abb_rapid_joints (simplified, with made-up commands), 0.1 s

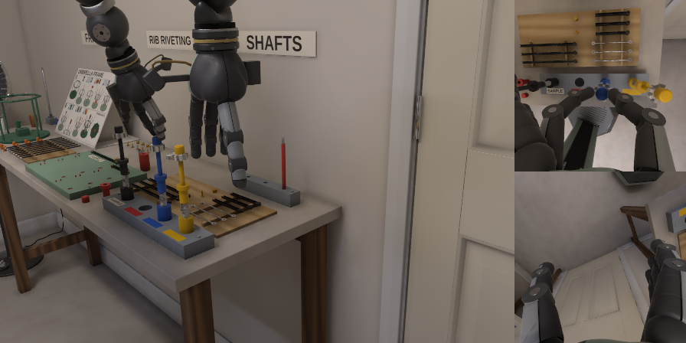R joints -39 133 22 112 -54 21 52, 483 -374 274, 0 0 -100, 0 100 0, 126, tips 0 -75 145, 23 74 147, 0 74 147, -23 74 147. L joints 116 -3 -118 117 -71 -1 -47, 439 20 235, 31 19 -93, 31 -95 -9, 17, tips 0 19 144, 23 -102 129, 0 -16 147, -23 -101 131. Torso joints 834. Base. Camera 325 -989 465, 30 90 -32, 94 -33 -4
T_ROB_R: MoveAbsJ [-38.9,133.4,22.1,112.1,-54.4,20.7,51.9], v10, fine, tool0;
T_ROB_R: g_MoveTo 126.1;
T_ROB_R: Set_thumb [0.0,-75.3,145.1];
T_ROB_R: Set_index [23.0,73.6,146.7];
T_ROB_R: Set_middle [0.0,73.6,146.7];
T_ROB_R: Set_ring [-23.0,73.6,146.7];
T_ROB_L: MoveAbsJ [116.2,-3.2,-118.2,117.2,-70.7,-0.5,-47.2], v10, fine, tool0;
T_ROB_L: g_MoveTo 17.1;
T_ROB_L: Set_thumb [0.0,19.1,144.4];
T_ROB_L: Set_index [23.0,-102.1,129.0];
T_ROB_L: Set_middle [0.0,-15.6,146.7];
T_ROB_L: Set_ring [-23.0,-101.2,130.5];
Set_torso [834.3];
Set_base [0.0,0.0,0.0];

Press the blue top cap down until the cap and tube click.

T_ROB_L: MoveAbsJ [116.7,-5.2,-117.9,117.4,-72.4,-0.6,-44.7], v80, fine, tool0;
T_ROB_L: g_MoveTo 9.1;
T_ROB_L: Set_thumb [0.0,15.1,145.4];
T_ROB_L: Set_index [23.0,-102.2,128.9];
T_ROB_L: Set_middle [0.0,-10.6,146.7];
T_ROB_L: Set_ring [-23.0,-103.1,129.4];
Set_base [-0.1,0.0,0.0];
